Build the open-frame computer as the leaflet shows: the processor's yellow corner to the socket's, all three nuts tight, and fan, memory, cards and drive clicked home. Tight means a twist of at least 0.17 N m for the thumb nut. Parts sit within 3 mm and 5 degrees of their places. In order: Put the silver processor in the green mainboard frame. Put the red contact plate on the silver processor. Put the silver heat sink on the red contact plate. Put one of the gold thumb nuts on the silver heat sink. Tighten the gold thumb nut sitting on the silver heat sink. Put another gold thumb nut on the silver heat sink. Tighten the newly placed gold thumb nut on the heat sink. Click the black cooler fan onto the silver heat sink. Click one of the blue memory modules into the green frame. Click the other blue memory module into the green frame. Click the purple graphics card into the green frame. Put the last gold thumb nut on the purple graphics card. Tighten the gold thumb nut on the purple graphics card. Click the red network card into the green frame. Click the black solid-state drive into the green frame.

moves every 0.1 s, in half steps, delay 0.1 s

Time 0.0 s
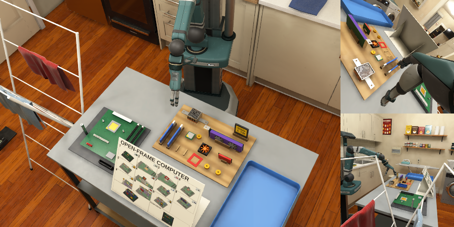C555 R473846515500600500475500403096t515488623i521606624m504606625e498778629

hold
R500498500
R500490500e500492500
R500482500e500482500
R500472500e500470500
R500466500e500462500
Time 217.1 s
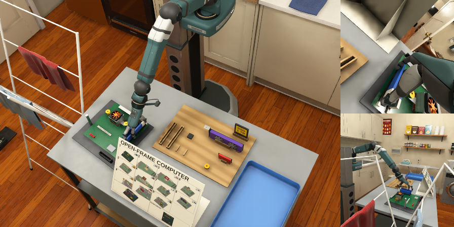C555 R421871484500600500444500417096t515487622i521587626m504631610e472762566

R504498504498498502500
hold
hold
hold
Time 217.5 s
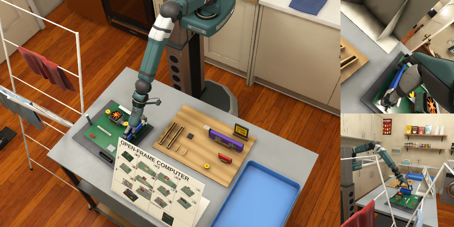C555 R422871484499600499445499417096t515487622i521587626m504631610e472761566

R500504500t500504501m500493503
R500510498
R498514500
R498512502
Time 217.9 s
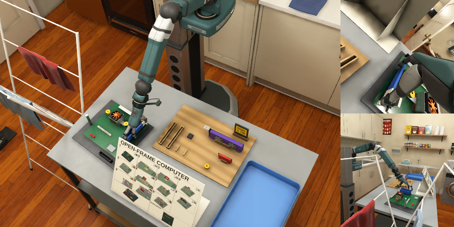C555 R422873484499600499445499417096t516487622i521587626m504631610e472763566

R498506502
R498504500t498504501m501494502
hold
hold
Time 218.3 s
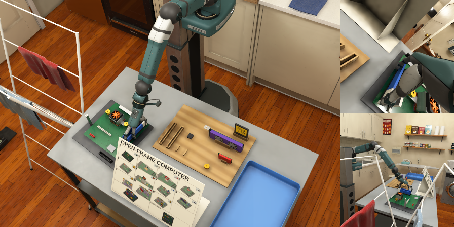C555 R421873484499600499445499417096t516487622i521587626m504631609e472763566

Rt498504501m500495502
Rt500501500m500498501
Rt500499499i500501500m500501499
Rt500497498i500504500m500502498
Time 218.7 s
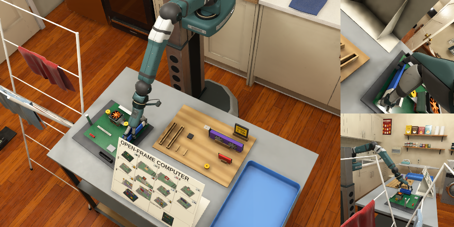C555 R421874484499600499445499417096t516486621i521587626m504632609e472763566

Rt499495497i500506500
Rt500487493i500523495m500500499
Rt500482489i500536484m500498501
Rt499485489m500498501
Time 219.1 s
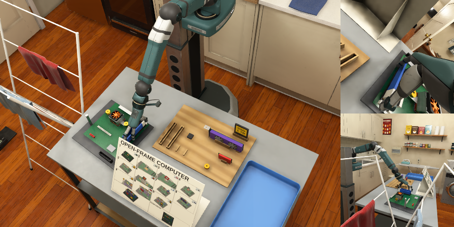C555 R421874484499600499445499417096t516472615i521611621m504632607e472764566

Rt500492493i500519487
Ri500508493
Rt500498498
Rm500499500
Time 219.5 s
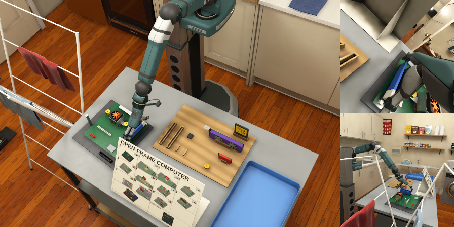C555 R421874484499600499445499417096t515464607i521630607m504631608e472764566

hold
hold
R500498500m500499501
R496496496
R492490490
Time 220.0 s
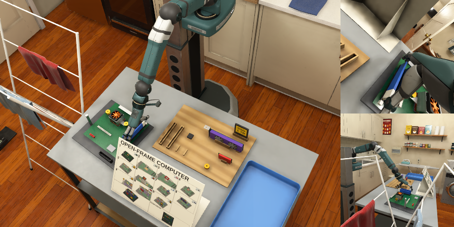C555 R421873484499600499445499417096t515463606i521630607m504630608e472764566

R494478492
R498464494500498502500
R500458496
R500458494502498500500
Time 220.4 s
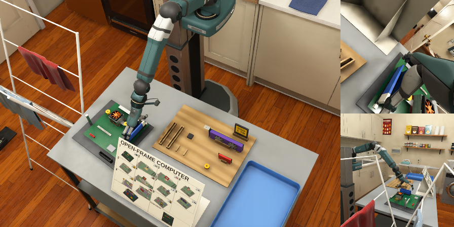C555 R420867482498600499445498416096t515463606i521630607m504630609e472761567

R500474494
hold
hold
Rt500504504i500494505m500494505
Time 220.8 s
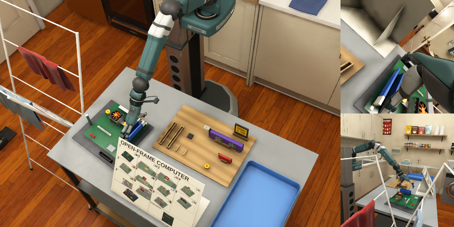C555 R420864482499600500446499416096t515463606i521630607m504630609e473759567

Rt500513510i500488510m500488510
Ri500489510m500488510
Rt500510507i500488509m500487509
Rt501506503i500486508m500487507
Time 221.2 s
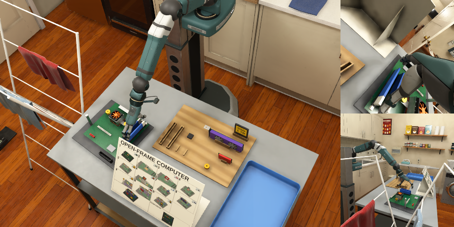C555 R420864482499600500446499416096t515477617i521615619m504614621e473759567

Rt500504502i500485507m500487505
Rt500504502i500488505m500489503
Rt500505503i500497502m500496501
Rt500508504i500497501m500496500
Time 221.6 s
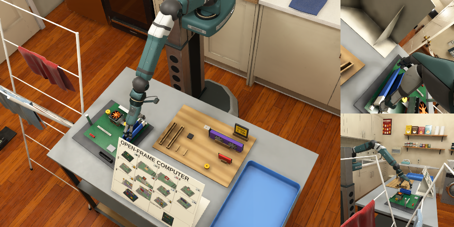C555 R420864482499600500446499416096t515483620i521603625m504603625e473759567

Rt500508504m500498500
Rt500502501i500496501
Rt500505501i500495501m500497501
Rt500503501i500500499m500500501
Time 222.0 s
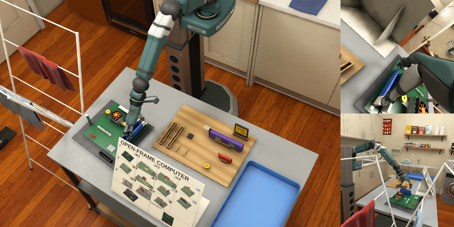C555 R420864482499600500446499416094t515490623i521598626m504600625e473759567

Rt500506502i500501500
Rt500503501i500503500m500501500
Ri500501500
hold
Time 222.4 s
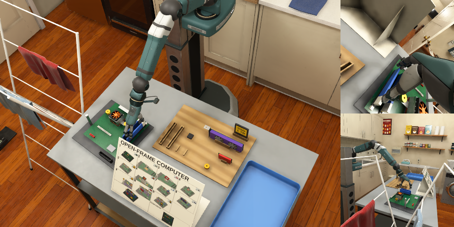C555 R420864482499600500446499416092t515493624i521601626m504601626e473759567

hold
hold
R500512500
R500524500
R500530500
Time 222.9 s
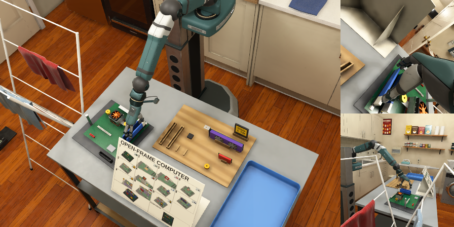C555 R420866482499600500446499416092t515493624i521600626m504601626e472761567

R500528500
R500538502
R502548502
R502550504t500503501m499503501
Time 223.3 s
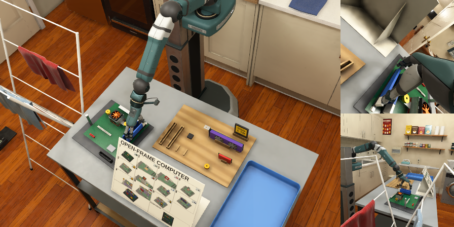C555 R420867481498600498446497416094t515490624i521600626m505598625e472763566

R504544504t500505501m499504501
R504530506
R504514504t499506502
R504500502t499506502m498504502
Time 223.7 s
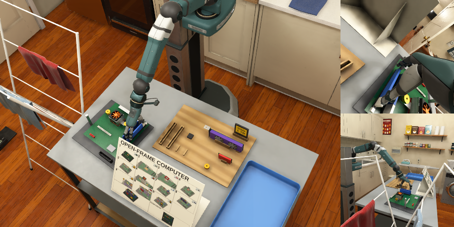C555 R420867481498600499446498416094t516491624i521600626m505599624e472762566

R502488502m498504502
R502486500
Rt500501500m500499500
R502496500t500498499
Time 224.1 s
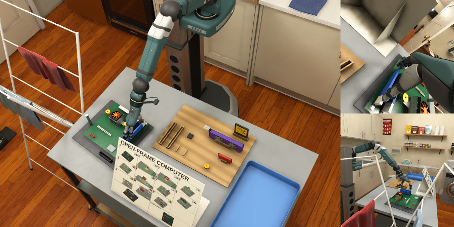C555 R420866482499600500446499416091t515496625i521600626m503604626e472760567

Rt500497499m501498499
R500496500
R500480500500502498500
R500464500
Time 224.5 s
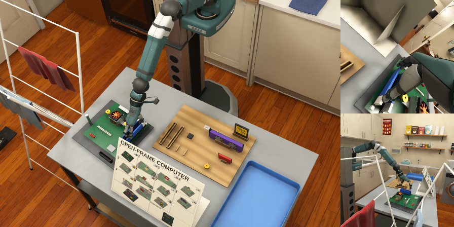C555 R420864482499600500445499416092t515494624i521600626m504601625e473759567

R500470500
hold
R500500500
hold
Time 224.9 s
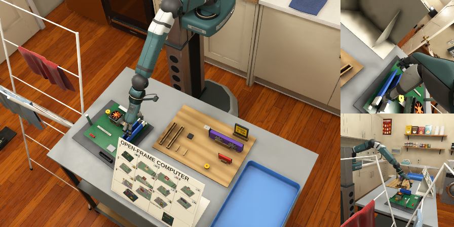C555 R420860482500600500445500417092t515494624i521600626m504601625e473757568

hold
Rt500499500i500501500
Rt500497499i500503499m500501500
Rt501496499i500504499m500503500
Rt501496499i500504499m500505500
Rt500497499
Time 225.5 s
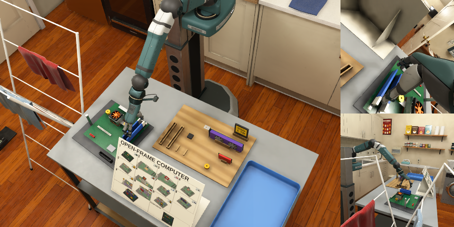C555 R420860482500600500445500417096t515489623i521605624m504604625e473757568

hold
hold
hold
hold
B505500500
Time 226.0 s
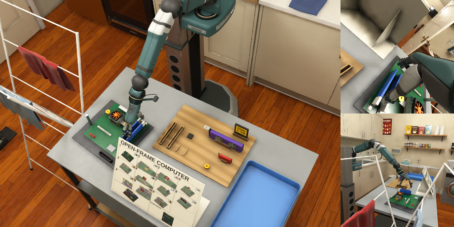C555 R420860482500600500445500417096t515488623i521606624m504606625e473757568

B514500500
B526500500
B536500500
B545500500
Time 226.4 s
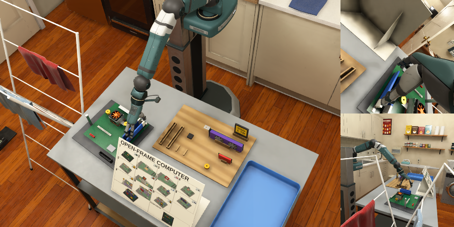C555 R428860477500600500445500417096t515488623i521606624m504606625e481757563

B553500500
B561500500
B566500500
B569500500
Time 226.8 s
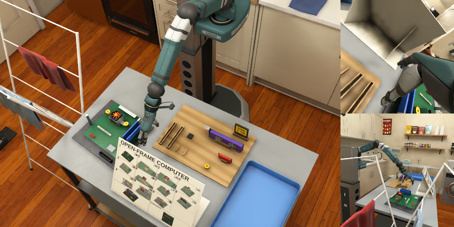C555 R448860463500600500445500417096t515488623i521606624m504606625e501757550

B571500500
B573500500
B571500501
B569500501
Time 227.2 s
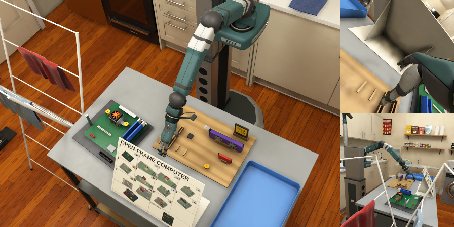C555 R469860449500600500445500417096t515488623i521606624m504606625e525757534

B563500500
B558500500
B550500500
B542500500
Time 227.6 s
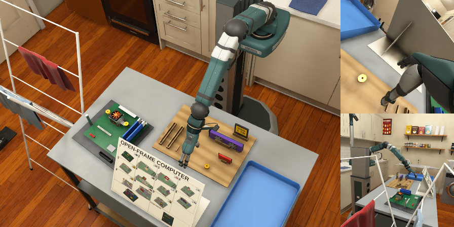C555 R493860434499600500445500416096t515488623i521606624m504606625e545757521

B532500500
B522500500
B511500500
hold
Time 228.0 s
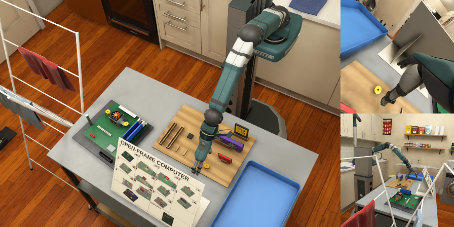C555 R501860429499600500445500416096t515488623i521606624m504606625e554757515

hold
hold
hold
hold
